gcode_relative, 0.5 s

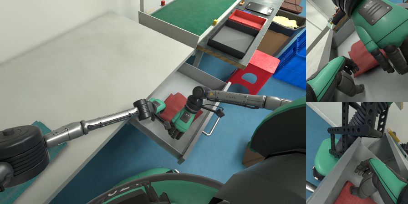R 288 -247 681, 3 4 -100, -55 84 1, 42, tips 15 18 124, 21 75 125, 4 75 126, -13 76 122, -27 78 109. L 405 -178 681, 5 3 -100, -54 84 0, 42, tips 15 -18 125, 21 -75 125, 4 -75 125, -13 -76 121, -28 -78 109. Base. Head -20 52. Camera 113 -26 1307, 50 -21 -84, -34 -94 3

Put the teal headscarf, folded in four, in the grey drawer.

T1 G91 G1 X-7.8 Y10.7 Z27.6 A0.8 B0.8 C0.0 S42.3
T2 G91 G1 X-6.9 Y11.3 Z27.8 A1.2 B0.5 C0.0 S42.1
